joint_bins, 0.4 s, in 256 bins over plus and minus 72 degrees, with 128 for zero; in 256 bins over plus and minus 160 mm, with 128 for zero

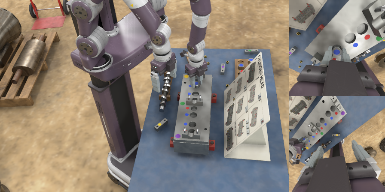R joints -20 7 20 121 0 31 20, 339 -89 347, 0 0 -100, 0 -100 0, 94. L joints -7 44 27 119 1 -9 -17, 320 157 141, 0 0 -100, -39 -92 0, 32. Torso joints 899. Base. Camera 975 -797 1196, -53 49 -69, 75 65 -12

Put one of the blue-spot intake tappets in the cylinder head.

128 128 128 128 128 128 128 255 128 130 129 126 128 127 128 56 128 128 128 128
